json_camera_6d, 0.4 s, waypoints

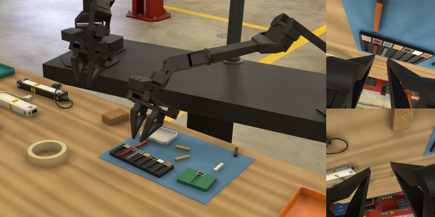R -233 -80 1416, -27 96 8, 78 27 -56, 40. L -65 71 1259, -42 91 -7, 78 31 -55, 24. Camera 657, 3 -90 -43
{"right": {"position": [-0.233, -0.080, 1.416], "rotation": [0.558, 0.087, 0.825, 0.784, 0.272, -0.558], "gripper": 0.040}, "left": {"position": [-0.065, 0.071, 1.259], "rotation": [0.474, 0.282, 0.834, 0.777, 0.313, -0.547], "gripper": 0.024}}

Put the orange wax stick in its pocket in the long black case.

{"right": {"position": [-0.233, -0.080, 1.416], "rotation": [0.557, 0.086, 0.826, 0.784, 0.273, -0.557], "gripper": 0.040}, "left": {"position": [-0.049, 0.067, 1.301], "rotation": [0.487, 0.267, 0.832, 0.782, 0.291, -0.551], "gripper": 0.024}}
